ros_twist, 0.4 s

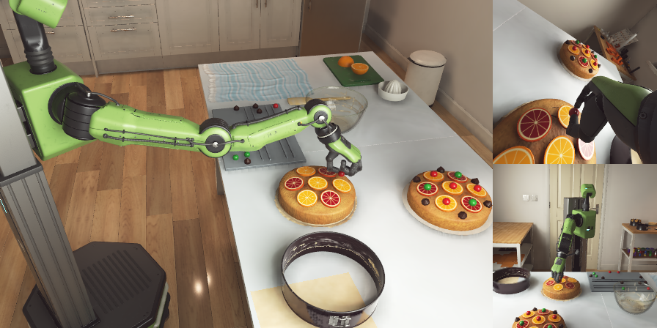R 618 -603 95, -9 2 -100, 60 -80 -7, 7, tips 18 31 106, 18 61 108, 6 43 67, -10 41 60. Base. Camera -259 -1182 907, 52 60 -61, 75 -66 0

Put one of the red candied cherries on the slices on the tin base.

twist: {linear: {x: -0.001, y: -0.019, z: -0.071}, angular: {x: 0.11, y: -0.04, z: -0.10}}
gripper: {position: 0.003}
thumb: {thumb_x: 0.000, thumb_y: 0.000, thumb_z: 0.000}
index: {index_x: 0.000, index_y: 0.000, index_z: 0.000}
middle: {middle_x: 0.000, middle_y: 0.000, middle_z: 0.000}
ring: {ring_x: 0.000, ring_y: 0.000, ring_z: 0.000}
cmd_vel: {linear: {x: 0.000, y: 0.000}, angular: {z: 0.000}}
